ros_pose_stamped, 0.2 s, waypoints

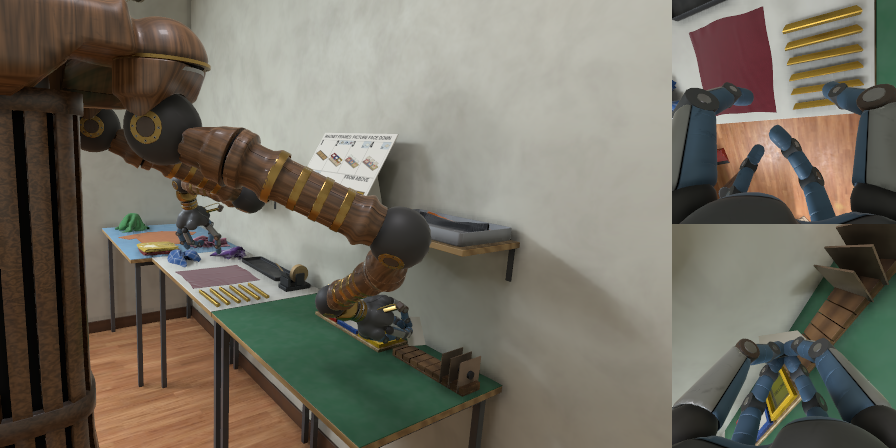R 765 -250 115, 90 -13 -42, -37 29 -88, 2, tips 0 -11 178, 12 0 178, 0 11 178, -11 1 178. L 543 628 195, 30 17 -94, 49 -87 0, 123, tips 0 83 179, 70 0 179, 0 -60 179, 13 0 156. Base. Camera -209 -1042 627, 65 74 -17, 76 -65 5
right_pose: {position: {x: 0.7655, y: -0.2501, z: 0.1152}, orientation: {x: -0.472, y: 0.698, z: -0.364, w: 0.398}}
right_gripper: {position: 0.0020}
right_thumb: {thumb_x: 0.0000, thumb_y: -0.0107, thumb_z: 0.1782}
right_index: {index_x: 0.0116, index_y: -0.0005, index_z: 0.1778}
right_middle: {middle_x: 0.0003, middle_y: 0.0109, middle_z: 0.1783}
right_ring: {ring_x: -0.0109, ring_y: 0.0005, ring_z: 0.1782}
left_pose: {position: {x: 0.5428, y: 0.6281, z: 0.1954}, orientation: {x: -0.952, y: -0.250, z: -0.169, w: 0.045}}
left_gripper: {position: 0.1229}
left_thumb: {thumb_x: 0.0000, thumb_y: 0.0826, thumb_z: 0.1791}
left_index: {index_x: 0.0697, index_y: 0.0002, index_z: 0.1787}
left_middle: {middle_x: -0.0002, middle_y: -0.0599, middle_z: 0.1792}
left_ring: {ring_x: 0.0130, ring_y: 0.0000, ring_z: 0.1562}
base: {forward: 0.0000, left: 0.0000, turn_left: 0.000}

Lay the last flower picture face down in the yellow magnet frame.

right_pose: {position: {x: 0.7691, y: -0.2343, z: 0.1163}, orientation: {x: -0.522, y: 0.677, z: -0.380, w: 0.354}}
right_gripper: {position: 0.0000}
right_thumb: {thumb_x: 0.0000, thumb_y: 0.0009, thumb_z: 0.1709}
right_index: {index_x: -0.0025, index_y: 0.0005, index_z: 0.1698}
right_middle: {middle_x: -0.0003, middle_y: -0.0062, middle_z: 0.1672}
right_ring: {ring_x: 0.0060, ring_y: -0.0008, ring_z: 0.1680}
left_pose: {position: {x: 0.5431, y: 0.6282, z: 0.1952}, orientation: {x: -0.952, y: -0.250, z: -0.169, w: 0.044}}
left_gripper: {position: 0.1230}
left_thumb: {thumb_x: 0.0000, thumb_y: 0.0826, thumb_z: 0.1792}
left_index: {index_x: 0.0698, index_y: 0.0002, index_z: 0.1786}
left_middle: {middle_x: -0.0002, middle_y: -0.0597, middle_z: 0.1792}
left_ring: {ring_x: 0.0132, ring_y: 0.0000, ring_z: 0.1559}
base: {forward: 0.0001, left: 0.0001, turn_left: 0.000}
